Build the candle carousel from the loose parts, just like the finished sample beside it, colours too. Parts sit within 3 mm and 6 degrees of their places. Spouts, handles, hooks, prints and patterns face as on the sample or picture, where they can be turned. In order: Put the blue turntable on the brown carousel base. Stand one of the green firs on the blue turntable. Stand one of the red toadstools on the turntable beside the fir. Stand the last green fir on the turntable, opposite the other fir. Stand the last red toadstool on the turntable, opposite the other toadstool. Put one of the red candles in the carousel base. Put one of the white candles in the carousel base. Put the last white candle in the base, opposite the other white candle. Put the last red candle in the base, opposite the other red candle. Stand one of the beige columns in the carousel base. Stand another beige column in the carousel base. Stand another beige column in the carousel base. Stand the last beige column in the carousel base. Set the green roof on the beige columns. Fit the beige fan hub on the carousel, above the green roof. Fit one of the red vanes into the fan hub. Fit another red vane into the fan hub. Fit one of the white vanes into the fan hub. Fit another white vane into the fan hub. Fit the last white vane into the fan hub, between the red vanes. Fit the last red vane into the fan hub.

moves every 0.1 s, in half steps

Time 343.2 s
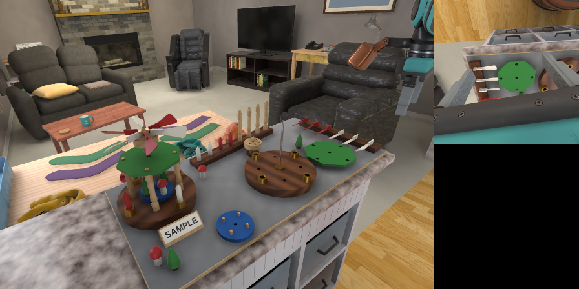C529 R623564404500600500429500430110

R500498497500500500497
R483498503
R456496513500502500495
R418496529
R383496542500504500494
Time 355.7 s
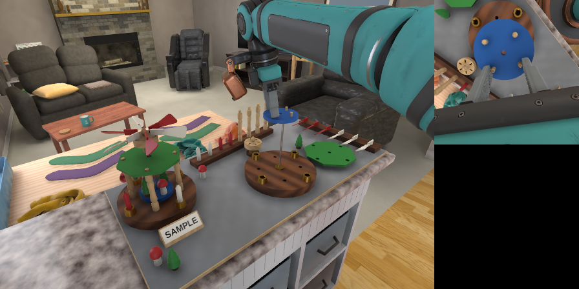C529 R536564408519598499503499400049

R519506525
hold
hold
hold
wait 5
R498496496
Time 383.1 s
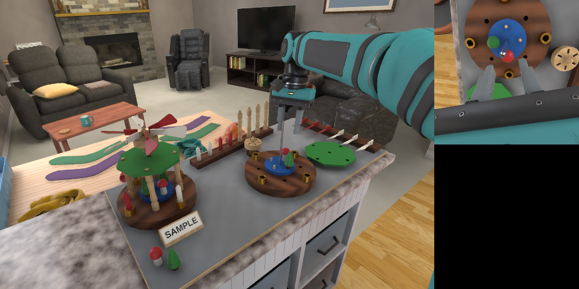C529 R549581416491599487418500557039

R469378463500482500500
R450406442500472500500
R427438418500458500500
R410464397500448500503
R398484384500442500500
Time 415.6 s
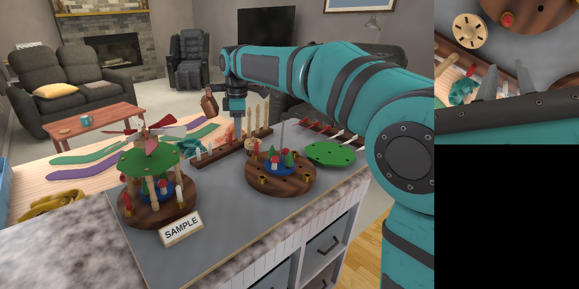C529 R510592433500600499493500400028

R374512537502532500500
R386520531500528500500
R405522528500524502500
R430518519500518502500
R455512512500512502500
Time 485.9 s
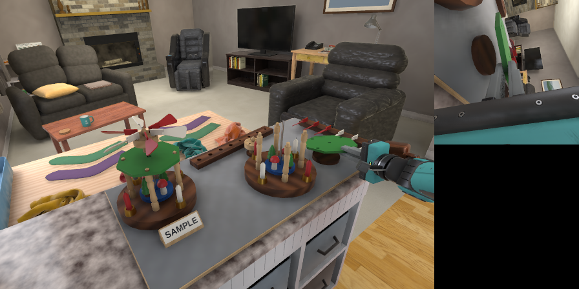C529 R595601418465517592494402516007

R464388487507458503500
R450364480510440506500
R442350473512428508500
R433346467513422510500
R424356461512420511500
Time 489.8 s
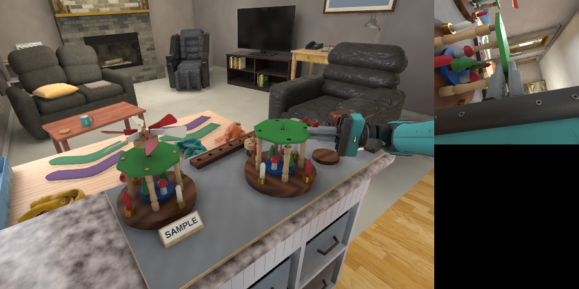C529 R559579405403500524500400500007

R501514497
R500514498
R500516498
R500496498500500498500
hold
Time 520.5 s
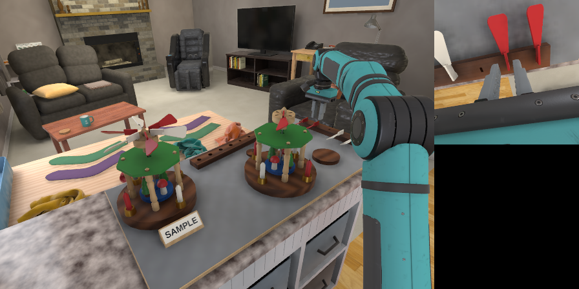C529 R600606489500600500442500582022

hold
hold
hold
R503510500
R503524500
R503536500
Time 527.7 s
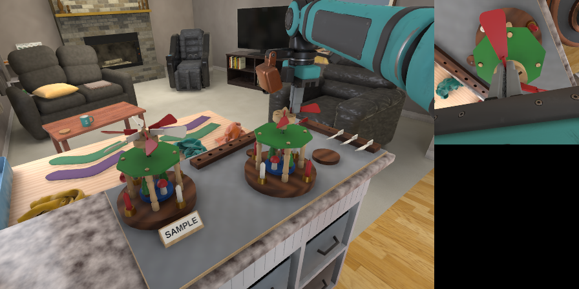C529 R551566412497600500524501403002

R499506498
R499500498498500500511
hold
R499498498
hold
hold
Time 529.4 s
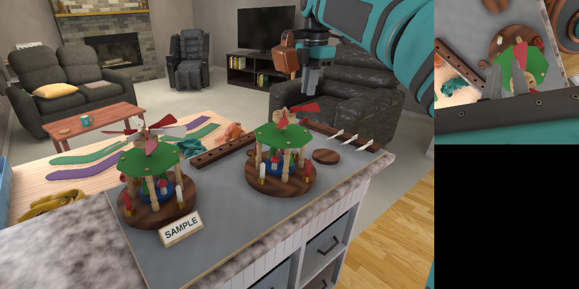C529 R565556424498600499531500405016

R626484598503480499504
R623494596503480497500
R616508591501482496500
R605534584502482496500
R597562577501484498500
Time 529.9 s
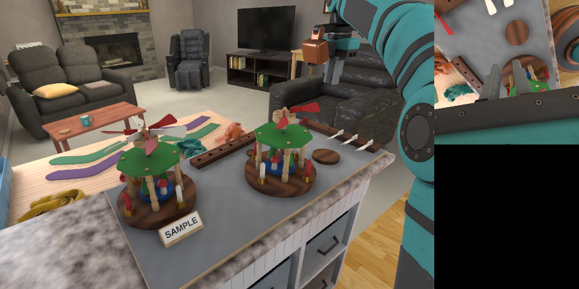C529 R587555442498600500543500410020

R586594566501486498500
R576616557501488498500
R569630553501490498500
R565638551501490498500
R564638549501490498500
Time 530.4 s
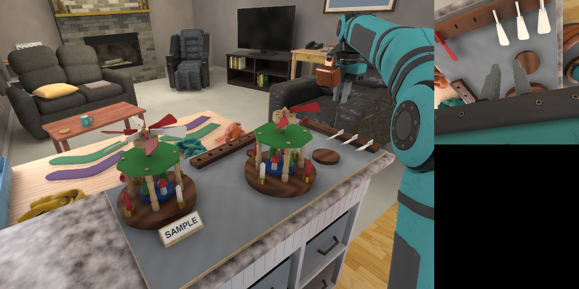C529 R604579457499600500551500414020

R560636548501490498500
R555622541501492498500
R547602535503492499500
R534572525
R523546516
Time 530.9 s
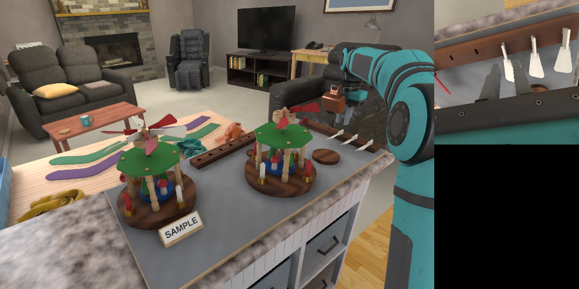C529 R615602465500600500557500418020

R512526508500498500500
hold
hold
hold
hold
R501510498501500498500
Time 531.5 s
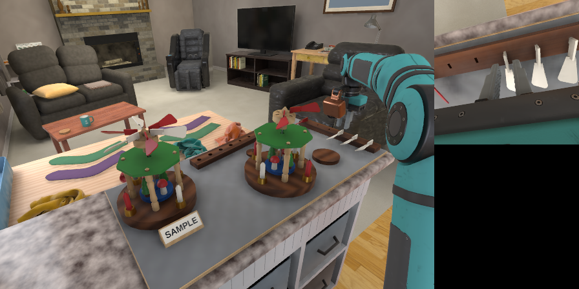C529 R616606467500600500557500418020

R501524498
R501534498
R500536497
R500526497
hold
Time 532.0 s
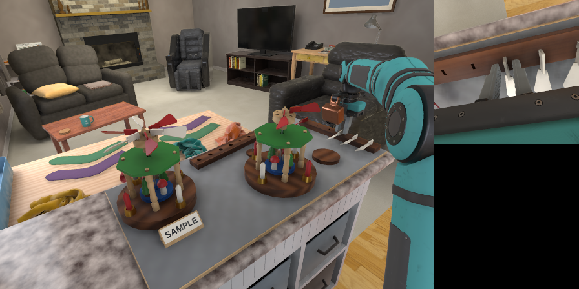C529 R616612467500600500557500418020

hold
R500500497500502500479
hold
hold
hold
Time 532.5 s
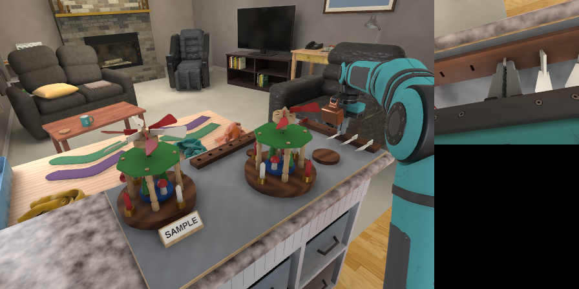C529 R616613467500600500557500418003

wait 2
R499486497
R499472497
R499452497
R496436495500504500500
R483418486500524500500
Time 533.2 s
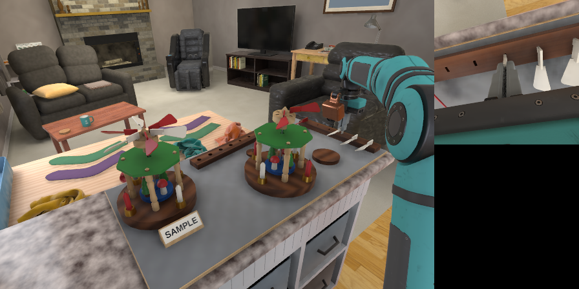C529 R616608467500600500556500417002

R466402472499548502500
R453388463499568502500
R446384457499578502500
R444384459499582502500
R442384458499582502500
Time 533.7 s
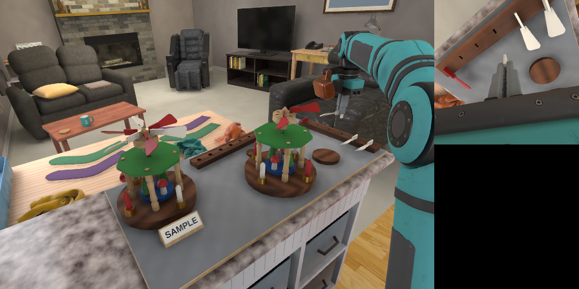C529 R608587461500600500517500402002

R442382457500582502500
R443384455500582502500
R441388453500582502500
R437396452498582502500
R431410449499582502500
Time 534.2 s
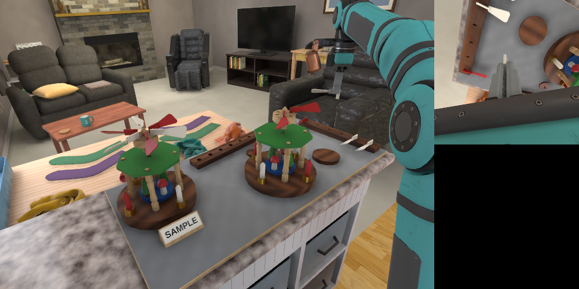C529 R596565452498600500461499408002

R422426444502582504500
R414448436502582503500
R405466430502582503500
R399480424500582503500
R393490422500584503500
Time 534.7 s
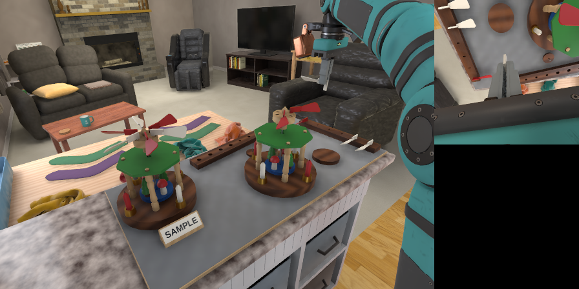C529 R579555440497600502418499443002

R387496417501588503500
R381500413503590504500
R386506417503586503500
R397512425501580502500
R415518437502568502500
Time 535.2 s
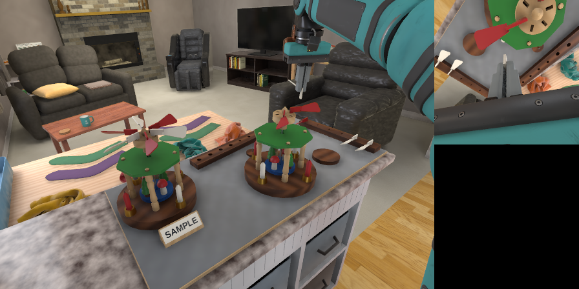C529 R557556425498600505400498499002

R431520449500556502500
R451518462502540502500
R467512471500528500500
R482508481500516500500
R491502490
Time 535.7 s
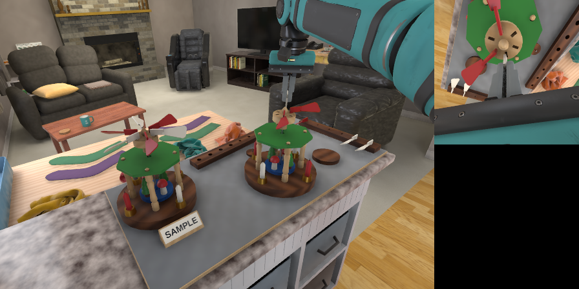C529 R546559417499600505404497527002

hold
hold
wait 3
R499498498501502502500
R502502499501504504500
R502506499502504506500
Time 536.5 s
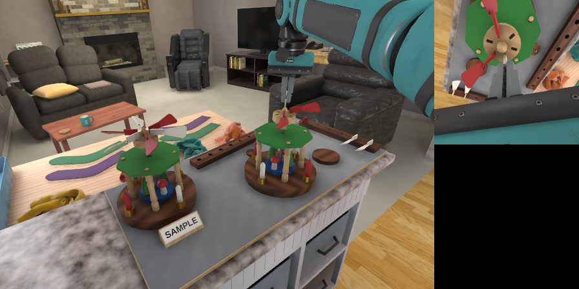C529 R546560417498600505404497529002

R502510499
R502512499499502503500
R500512500496500499500
R500512500493500498500
R497512499491500497500
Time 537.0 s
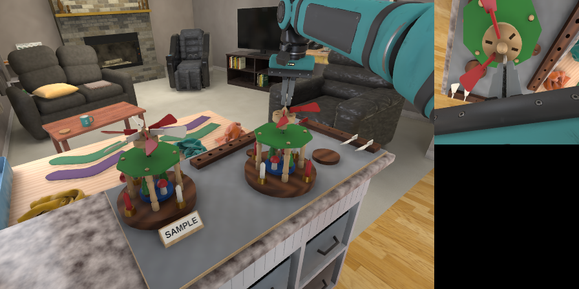C529 R546562418497600504405495530002

R497512499491500497500
R497514499489500497500
R497516499
R499516498493500498500
R499516496
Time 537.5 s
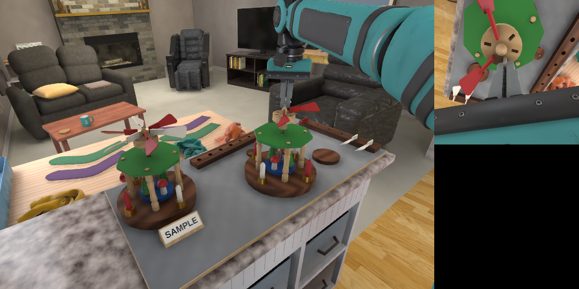C529 R546565418498600498405499530002

R499516496
R499516496
hold
hold
hold
R499504496
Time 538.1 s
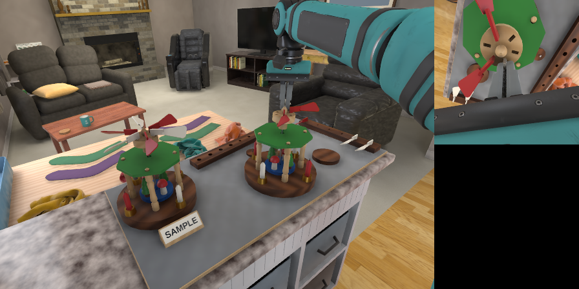C529 R546566418499600497405500530002

R499500496500500500511
R501498496
hold
hold
hold
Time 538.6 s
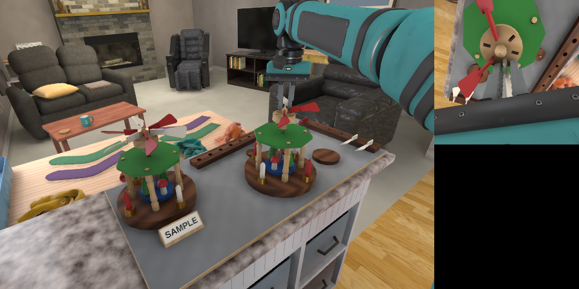C529 R546566418499600497405500530013

hold
R499488498
R499476496
R499462496
R508452499
R546454519500510500500
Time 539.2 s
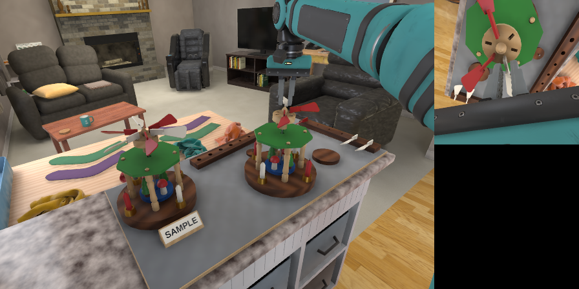C529 R546562418499600497405500530013

R591460540500522500503
R629468559502532499500
R648472567502536499500
R652476566502536499500
R649484566502536499504
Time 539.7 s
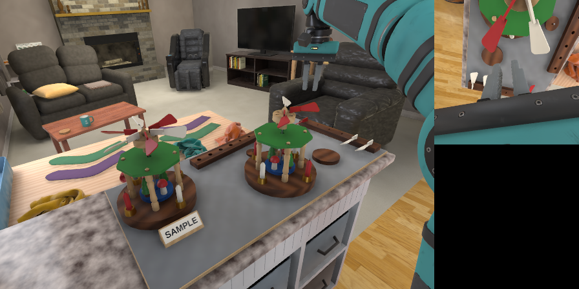C529 R569555429498600498412499548016

R645494565501534497500
R638508561502534496500
R627534556502530496500
R617562550502528499500
R604592544502524499500
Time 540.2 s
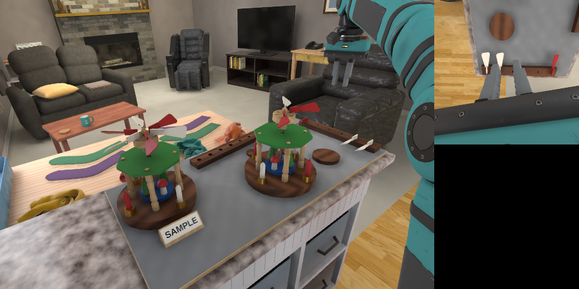C529 R596558442499600499425499566020

R592618541502522499500
R584632536500520497500
R578638532500518497500
R576640533501518499500
R574638531501518499500
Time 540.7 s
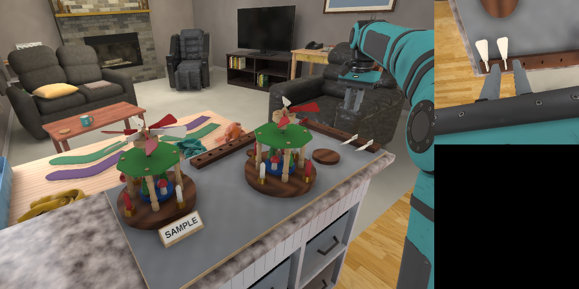C529 R613584450499600499435500576020

R566624527501516498500
R556604523501514498500
R541574516
R527548510501506498500
hold
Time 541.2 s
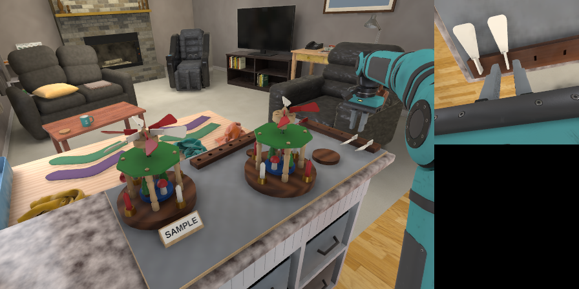C529 R623604455499600500442500581020

R507510500
hold
hold
hold
R500496497
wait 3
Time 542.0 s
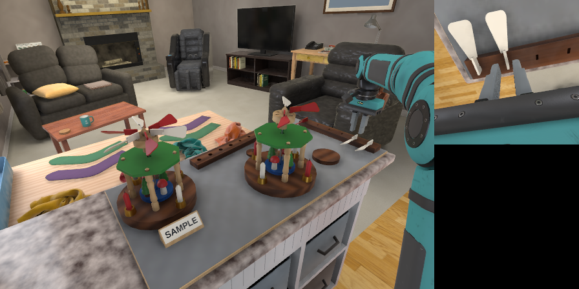C529 R624606455500600500443500582020

R500510497
R498524499
R500536500
R500536500
R500526497
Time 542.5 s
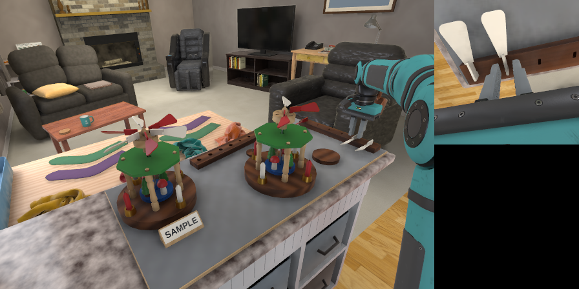C529 R624611455500600500443500582020

hold
hold
R500498497502500501479
hold
hold
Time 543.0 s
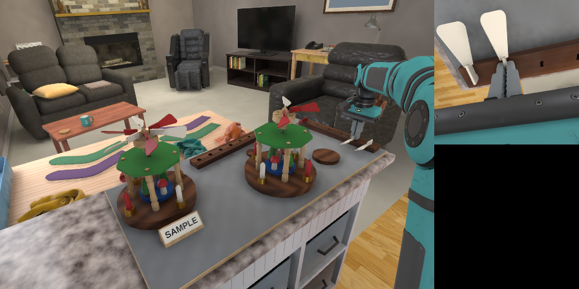C529 R624613455500600500443499582003

hold
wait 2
R501486498
R501472498
R500454497
R496436495
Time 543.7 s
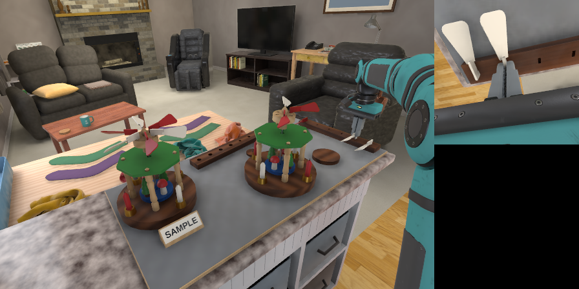C529 R624609455499600501443499582002

R477412484500504500500
R454388472500506500500
R434370462500508500500
R427362458499510502500
R425362457499510502500
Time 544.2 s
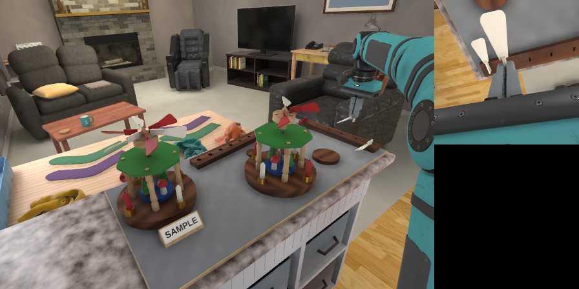C529 R615589451500600501446499584002

R426362457498510503500
R423362457498510503500
R422362455499510502500
R419372453499510502500
R411386450499510502500
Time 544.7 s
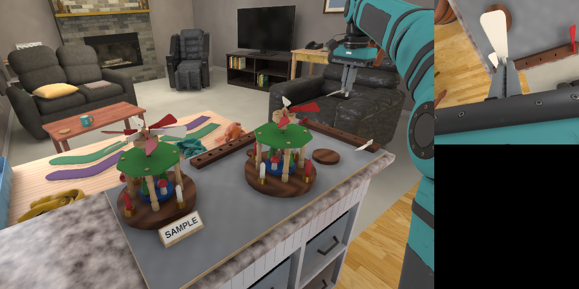C529 R599560442499600500453499588002

R401410443498512504500
R388434438498514504500
R375460432498516504500
R366476424498518504500
R361490423498518504500
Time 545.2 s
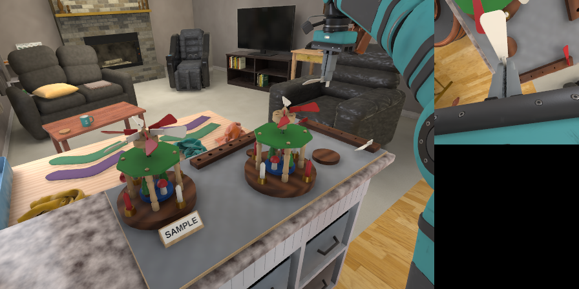C529 R578550431497600499461500592002

R357496422498518504500
R355498421498518506500
R352500420500518506500
R357508422500518506500
R369520428499516504500
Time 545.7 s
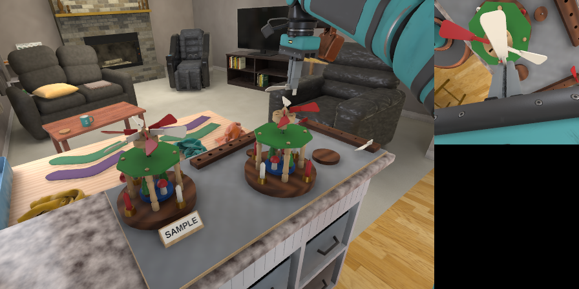C529 R546550414494600499474499597002

R405536446499512504500
R443546467
R475546484500504502500
R491538494
hold
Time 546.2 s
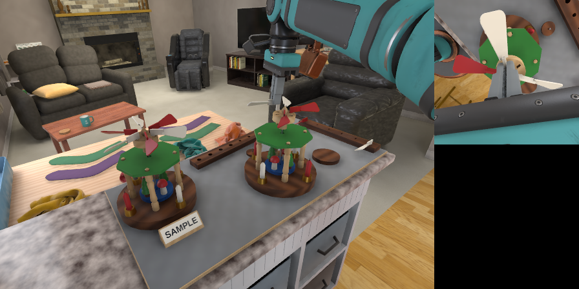C529 R537558409493600499478500598002

R500510498
hold
hold
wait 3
R501500496500498502500
R501504496500496502500
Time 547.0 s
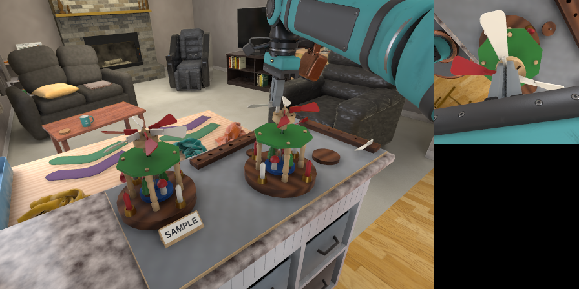C529 R537560409493600499478500598002

R501508496499494504500
R501510496
R501510496500496502500
R501512496
R499512496500498498500
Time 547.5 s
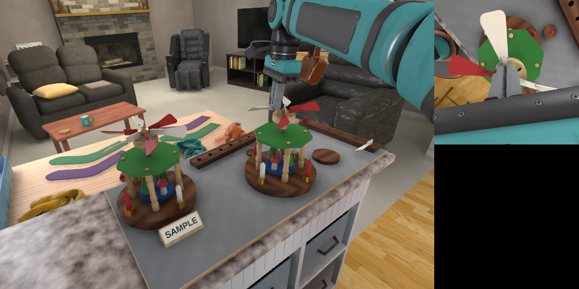C529 R537562409491600498475500597002

R499514496501500494500
R499514498503500490500
R499514498503500488500
R499514498503500488500
R499516498503500488500
